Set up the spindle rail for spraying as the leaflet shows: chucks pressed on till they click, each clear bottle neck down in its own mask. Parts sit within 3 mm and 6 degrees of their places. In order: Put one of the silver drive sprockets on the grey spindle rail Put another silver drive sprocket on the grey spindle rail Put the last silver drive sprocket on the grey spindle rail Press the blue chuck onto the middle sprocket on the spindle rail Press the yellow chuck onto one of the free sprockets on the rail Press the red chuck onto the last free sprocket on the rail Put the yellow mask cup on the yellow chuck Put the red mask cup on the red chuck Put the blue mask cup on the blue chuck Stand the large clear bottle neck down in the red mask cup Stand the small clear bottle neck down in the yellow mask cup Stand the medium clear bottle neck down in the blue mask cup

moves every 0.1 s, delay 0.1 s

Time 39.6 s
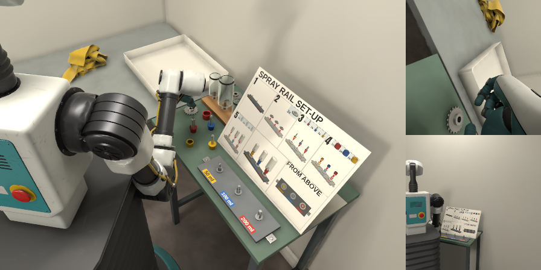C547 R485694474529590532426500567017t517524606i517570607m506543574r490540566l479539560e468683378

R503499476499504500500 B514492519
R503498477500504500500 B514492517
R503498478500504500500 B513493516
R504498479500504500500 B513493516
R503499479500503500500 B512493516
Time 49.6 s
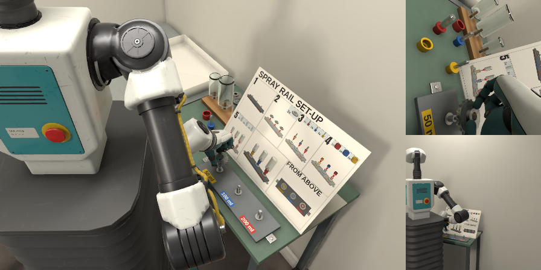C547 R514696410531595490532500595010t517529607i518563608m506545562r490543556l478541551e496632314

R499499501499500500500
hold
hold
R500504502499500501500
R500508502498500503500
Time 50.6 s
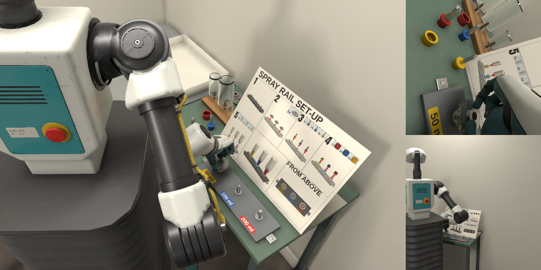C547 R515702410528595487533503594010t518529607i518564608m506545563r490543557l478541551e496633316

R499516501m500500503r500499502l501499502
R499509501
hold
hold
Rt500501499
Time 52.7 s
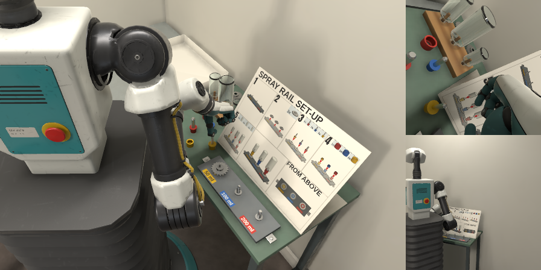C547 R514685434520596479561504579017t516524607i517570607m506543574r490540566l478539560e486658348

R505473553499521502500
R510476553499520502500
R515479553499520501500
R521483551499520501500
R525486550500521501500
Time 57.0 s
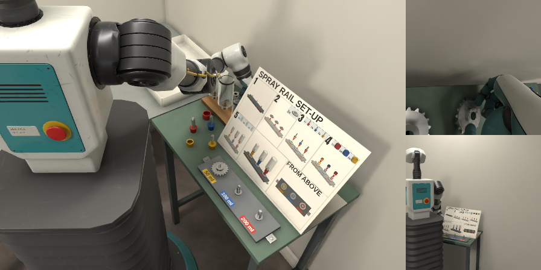C547 R547711487482595475598513483017t516524607i517570607m506543574r490540566l478539560e496635434

R498499499i500500501
hold
hold
R497500499t501505500i500496501
hold
Ri501495501
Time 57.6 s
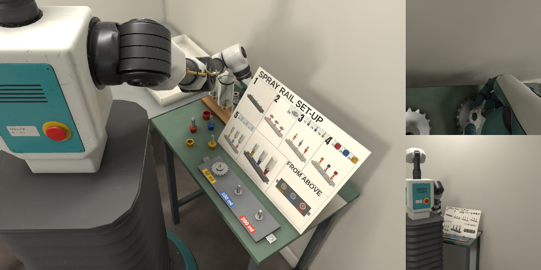C547 R547712487483595475598513482016t517525607i517569607m506543574r490540566l478539560e496635435

Rt500502500i500495501
Rt500497499
Ri501495500
Rt500500499i500499500
Rt500504499i500499499m500500499r500500499l501500499
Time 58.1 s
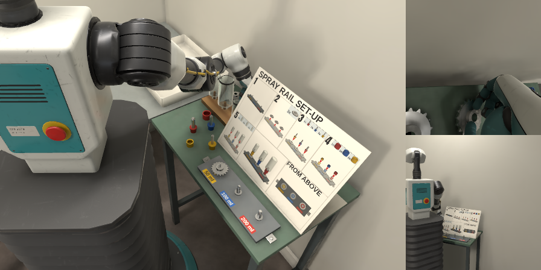C547 R547712487483595475598513482011t517526606i518561608m506543574r490540566l478539560e495634435

R497500498t500507498i500497498m500500497r500500497l501500497
Rt501507498i501495498
R498499498t501505498m500500497r500500497l501500497
Rm500500497r500500497l501500498
R499498498m500500497l500500498
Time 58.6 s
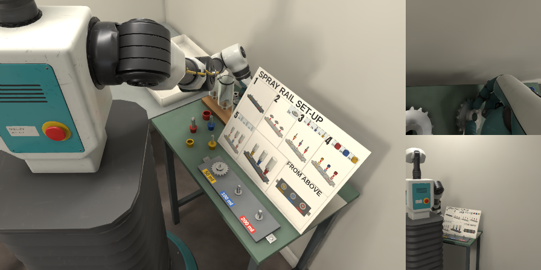C547 R546712487483595475598513483009t517528607i518563607m506543571r490540563l479539557e495635435

R499497498m500500497r500500497l500500498
R499491498
R499484498t499503498i501495498m500500497r500501497l500501498
R499476498t499501498i501496498m500500497l500501498
R499471498i500497498m500501498l500501499
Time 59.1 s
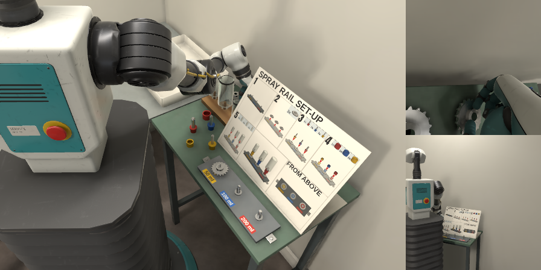C547 R547710487483595475598513483009t518529607i518563608m506544567r490540559l479540553e496637433

R499468498m500501500r499501500
R499467499t499501499i500497499l500500501
R499466499m500500501r500501501
R499466499
R499466499
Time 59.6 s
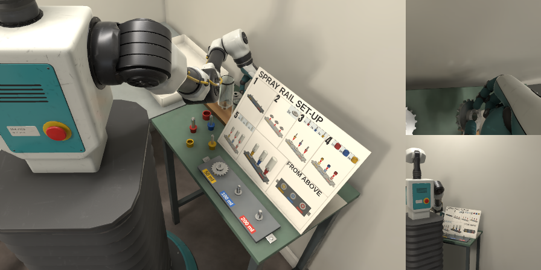C547 R546696487483595475598513483010t517529606i518563608m506544566r490542558l478540553e498640428

R499466499m500500501
R499466499
R499466499
R499466499
R499467499
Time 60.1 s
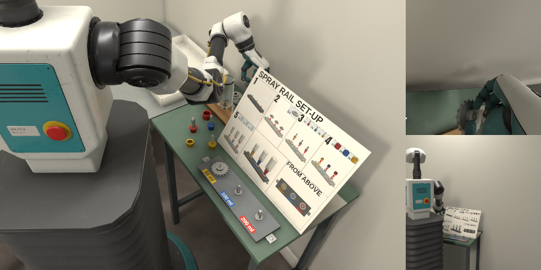C547 R546681487483595475598513483010t517529606i518563608m506544567r490542559l478540553e501639428

R498472499500498500500
R496479499500495500500
R495486499500493500500
R494491498500493500500
R495494498499495500500
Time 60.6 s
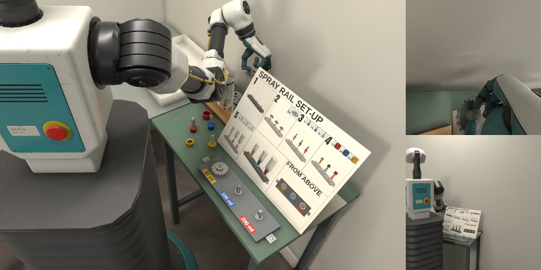C547 R546670487484595474598513487010t517529606i518563608m506544567r490542559l478540553e502639428

hold
hold
hold
hold
hold
R496497498501496500500
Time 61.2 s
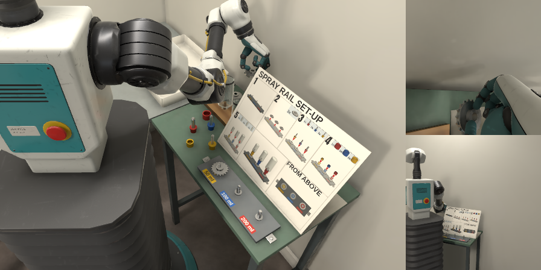C547 R545669486485595473599513492010t517529606i518563608m506544567r490542559l478540553e501639427

R492495496501492500500
R486493494500487500500
R482492493500484500500
R478492491500480499500
R477492488501479499500
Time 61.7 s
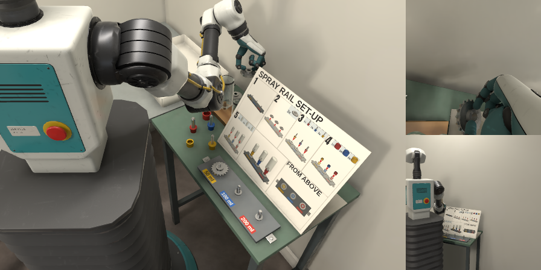C547 R540667485490595471599513509010t517529606i518563608m506544567r490542559l478540553e500643424

R475493483501479500500
R473495478500479500500
R468500468500480500500
R466504459500482499500t499501499i501496498
R468510450501487499500
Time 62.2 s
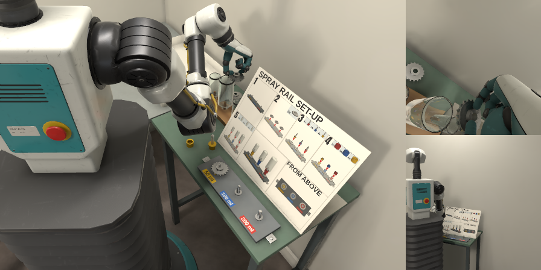C547 R528666475501596471590512542010t517529606i518563608m506544567r490542559l478540553e496653411

R473512445501492500500
R480515442500498500500t500502499i501495498m500500499
R486516440500503500500t500503498m500500498r499500499l500501499
R494518440500507500500i501494497m500500497r499501498
R500518439500510500500t500504498l500501498
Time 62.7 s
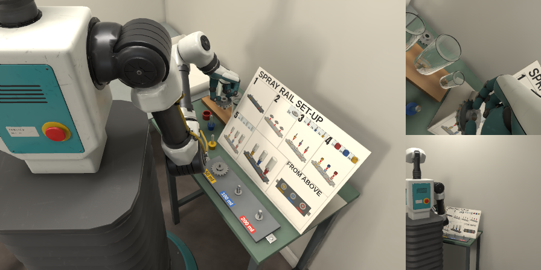C547 R518673449504596472587510548010t517529607i518563608m506544565r490542558l478541553e489662384

R505517439500512499500t499503498m500501498r500501498
R508517440500514499500t499501499i500496498
R511518441500514499500i500497498m500500501r500500501l501500501
R512519442500514500500m500499502r500499502l501499502
R512521442500513500500t499501498m500499503
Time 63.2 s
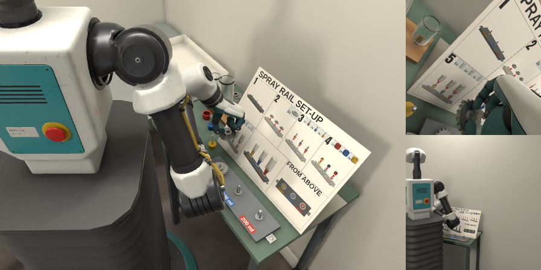C547 R521682420500596473595509530010t517528607i518563608m506545564r490543557l478542552e499656352

R512522443500512500500r500499501
R511523446500511499500i501496498
R509523449499510499500t500502498i501495498m500500499r500500499
R507519459500508499500t500501499i501497499
R505514469500505500500m500501500r500501500
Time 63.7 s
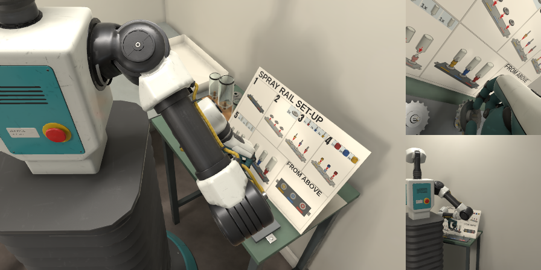C547 R527693394496596473599508513010t517528606i518563608m506544566r490542558l479541553e517632327

R503507484500503500500m500500501r500500501
R501502494
hold
R498499501l500500501
hold
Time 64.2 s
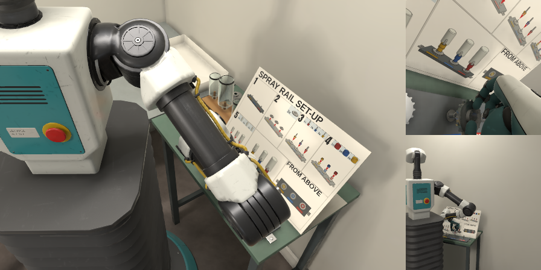C547 R528696388495596474599508509010t517528606i518563608m506544566r490542559l479541553e521623323

hold
hold
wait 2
R498500503
R498500504
R498500503
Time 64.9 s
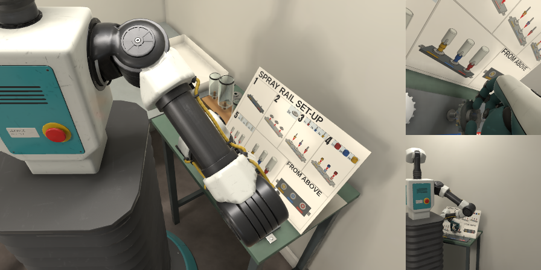C547 R528696388495596474599508509010t517528606i518563608m506544566r490542559l478541554e521624323

hold
hold
R499504502
R499509502
R499512502
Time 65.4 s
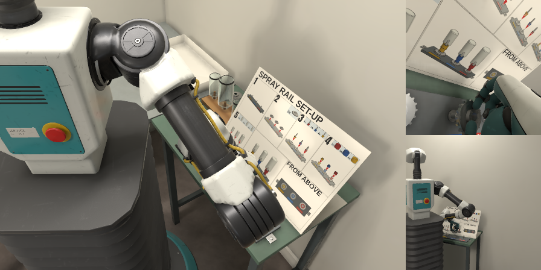C547 R528697389495596474599508509010t517528606i518563608m506544566r490542559l478541554e519625323

R499511501
R499513501
R499517501
R499518501
R499515501
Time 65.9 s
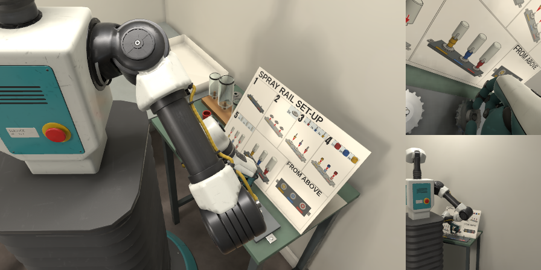C547 R528704389495596474599508509010t517528606i518563608m506544566r490542559l478541554e512631322

R498508501
hold
hold
Rt501502499i500496498l501500499
Ri500495498m500500499r500500499
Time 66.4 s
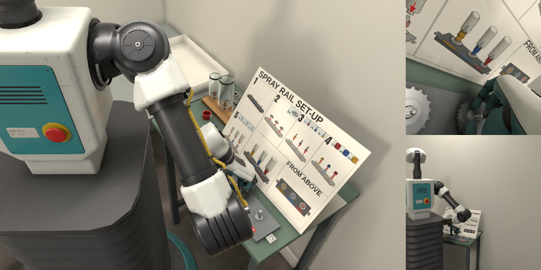C547 R528708389495596474599508509010t516529606i518563608m506544566r490542559l478541554e508634323

Rt500501500i500497499l500500499
R499498501t500499500i501500500m500500501r500500501l500500501
Rt499497500i500502500m500500501r500500501
Rt499495501i500504500l500500501
Rt499497500i499506500m500500501
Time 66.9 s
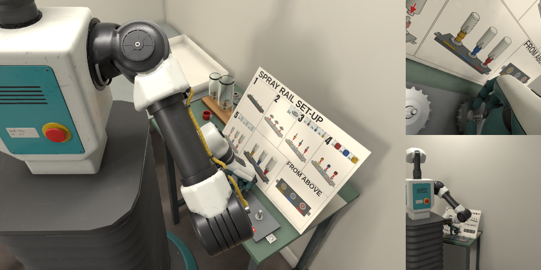C547 R528708389495596474599508509011t517528606i518564608m506544566r490542559l478540554e508634323

Rt500498500m500499504r500499503l500499502
R499493501t501500500m500499505r500499505l501499504
R499484501m500500505
R499477505500498500500t501500500m500500504r500499503l501499502
R498477511500494500500r500500502l500500502
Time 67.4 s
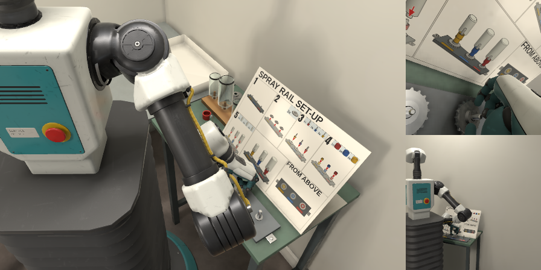C547 R528706389495596474599508509017t516525607i517569608m506543571r490541564l479539558e510633322

R496478521500490500500
R494479530500485501500r500500501
R493478537500482501500
R493478540500479501500
R493478541500479500500
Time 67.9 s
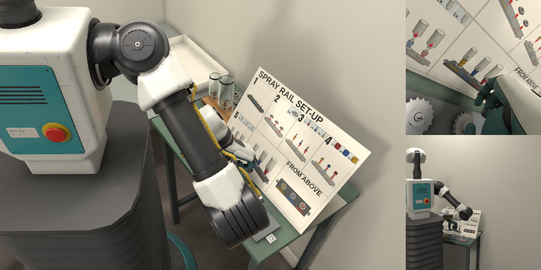C547 R527696399498596473596509527017t517525606i517570608m506543574r490540566l479539560e515632326

R492478541500479500500
R492479541501479500500
R492480540501480501500
R492481540501479500500
R491481540500479500500
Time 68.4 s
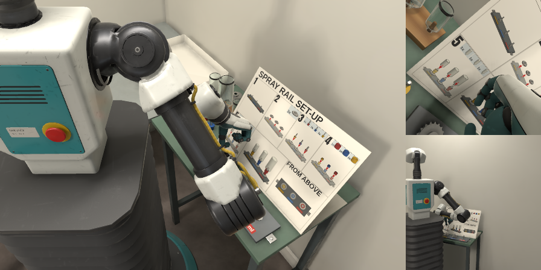C547 R525686417507597475582509557017t517525606i517570608m506543574r490540566l479539560e516640336

R491482540500479500500
R491482540500480501500
R492483540501480501500
R492483540501479501500
R493484539501479501500
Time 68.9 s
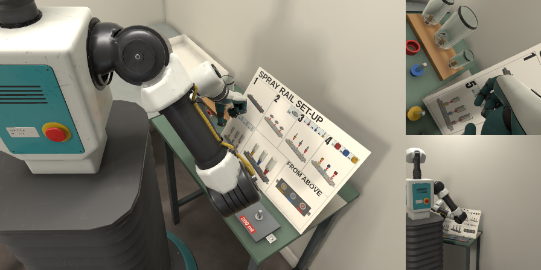C547 R522678436514597478558510581017t517525606i517570608m506543574r490540566l479539560e517647350

R493486539500479501500
R494487539501479500500
R494487539501479501500
R495488539501479501500
R497489539501480501500
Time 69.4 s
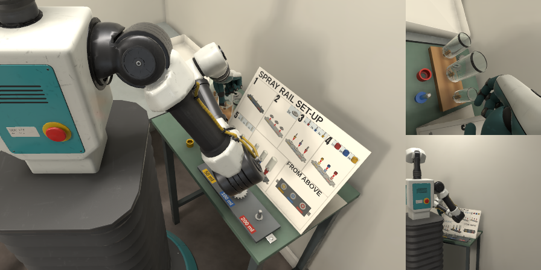C547 R520672454519597485528510596017t517525606i517570608m506543574r490540566l479539560e520648364

R499491539501480501500
R500492539501479501500
R502494537501479500500
R503496536501479500500
R505497534501480501500
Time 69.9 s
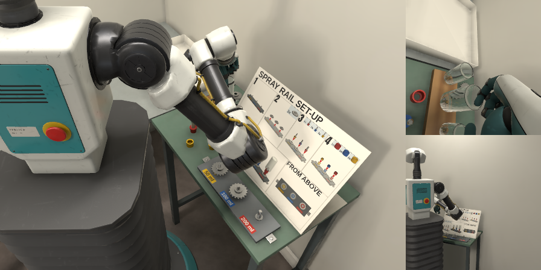C547 R520668472522597492494509599017t517525606i517570608m506543574r490540566l479539560e524646379

R506498533501480501500
R508499531501479501500
R508501529501479501500
R509501527501479501500
R510503526501479500500
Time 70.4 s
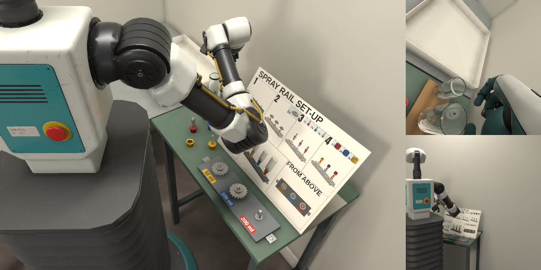C547 R524668488522597500461509592017t517525606i517570608m506543574r490540566l479539560e525643391

R511503524501479500500
R511505522501480500500
R511505521501480501500
R511505520501479501500
R511504517501480500500
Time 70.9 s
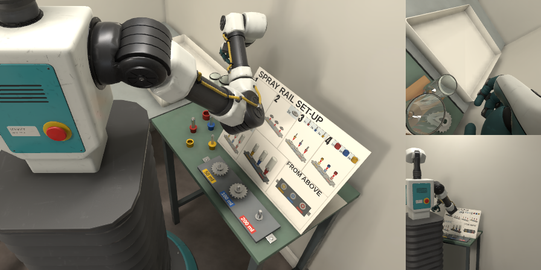C547 R529671499520598508433508574017t517525606i517570608m506543574r490540566l479539560e524640404

R509504514500482500500
R507507511500486500500
R505512508500490500500
R503520504501494500500
R501526501
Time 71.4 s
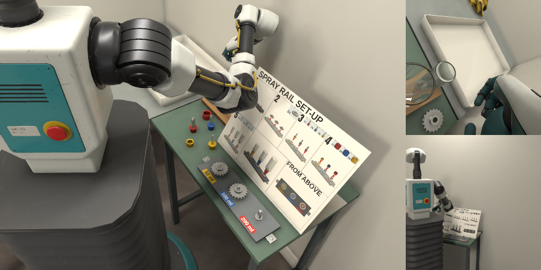C547 R534675507516598513416507554017t517525606i517570608m506543574r490540566l479539560e521635416

R500530499
R499531499500500499500
R498532499
R499531499
R499532499
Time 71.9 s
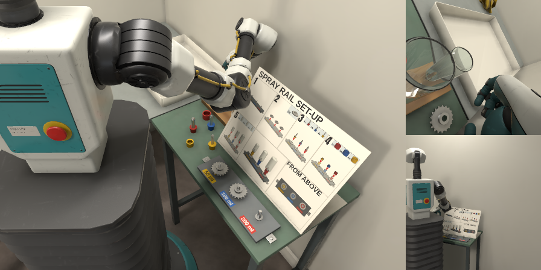C547 R534689507516598514415507552017t517525606i517570608m506543574r490540566l479539560e517637418

R499531499
R499530499
R499527498
R499519498
R498509499
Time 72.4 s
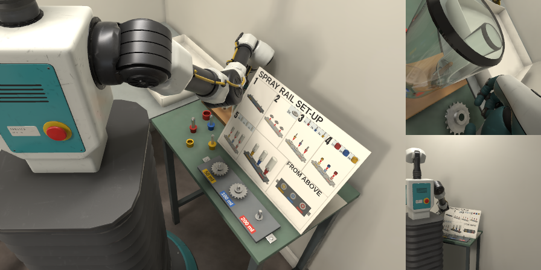C547 R534705507516598514415507552017t517525606i517570608m506543574r490540566l479539560e512637423

hold
hold
hold
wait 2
R500497497
R500496496
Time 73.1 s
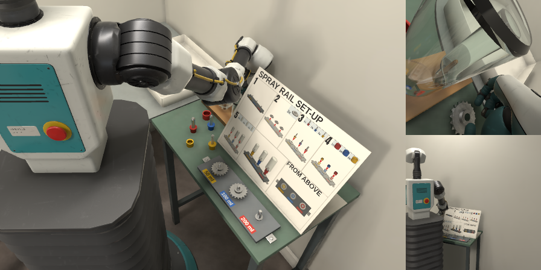C547 R534708507516598514415507552017t517525606i517570608m506543574r490540566l479539560e511637424

hold
hold
hold
R498504500
R498510500
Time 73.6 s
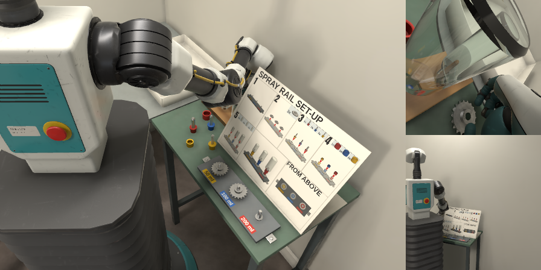C547 R535707507516598514415507552017t517525606i517570608m506543574r490540566l479539560e512637423

R498512499
R499509499
R499504498
hold
hold
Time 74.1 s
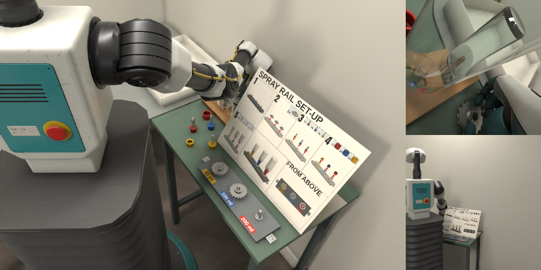C547 R534712507516598514415507552017t517525606i517569608m506543574r490540566l479539560e510635427

Rt500505500i500495500
hold
Rt501504500i501495500
R499498499i501495500
Rt500497500i501495500
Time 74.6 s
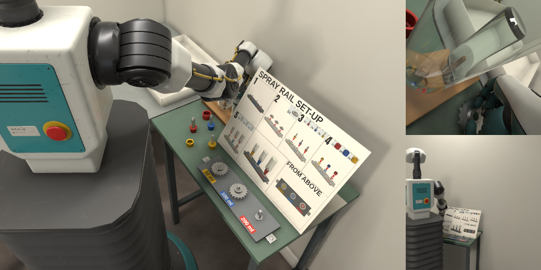C547 R534712507516598514415507552010t517529607i518564608m506543574r490540566l479539560e510635426

Rt500498500i500499500
Rt500502499i500499499r500500499l500500499
Rt500505498i500497498m500500497r500500497l500500497
Rt500506498i500496498l501500497
R499497499m500500497r500500497
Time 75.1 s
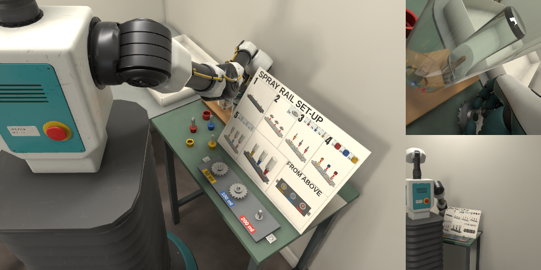C547 R534712507516598514415507552009t518529607i518563608m506543572r490540564l478539558e510635427

Rt500506497i501492497m500500497r500500497l501501498
R499496499m500500497l501500498
R499494499m500500497r500500497l500500498
R499489498m500500497r500500497l500500498
R499482498
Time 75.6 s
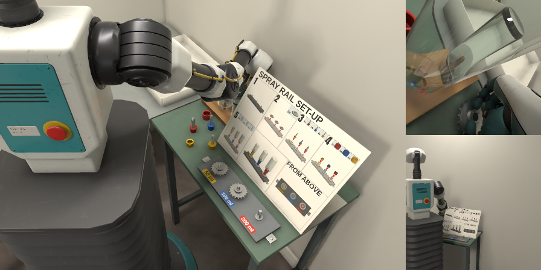C547 R534712507516598514415507552009t518529607i518563608m507543568r490540560l479540554e510635426

R499474498m500500497r500501497l500501498
R499468499
R499465499
R498463499m500501498r499501499l500501499
R499464498
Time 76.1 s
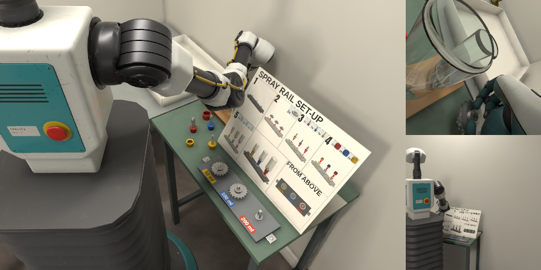C547 R534699507517598514415507552009t518529607i518563608m507543564r490541557l479541552e513638420

R499463499
R499464499m500501499r500502499
R499463500
R499464499
R499464498
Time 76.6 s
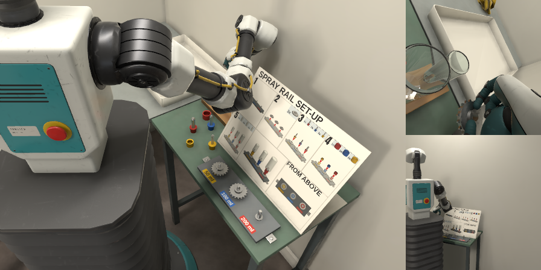C547 R534683507517598514415507552010t518529607i518563608m506545562r490543556l478542551e518637417

R495468496500501500500
R491471492500502500500
R480477480500506500500
R470481468500509500500
R462484457500511501500
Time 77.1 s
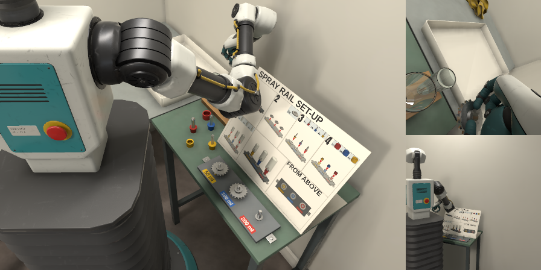C547 R530670503518598513417507556010t518529607i518563608m506545562r490543556l478542551e523636412

R461486452500511501500
R464488450500510501500
R469491451500508500500
R477493456499505500500
R484496466
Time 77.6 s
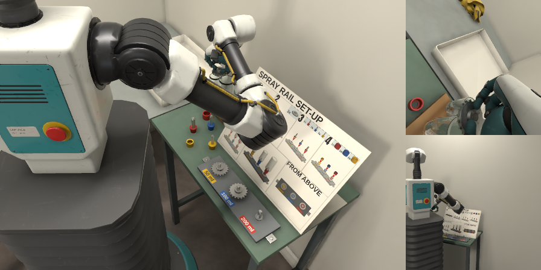C547 R514665480519597511427507568010t518529607i518563608m506545562r490543556l478542551e534636387

R492497481499501501500
R496499493
Rt499505498
R498499501
hold
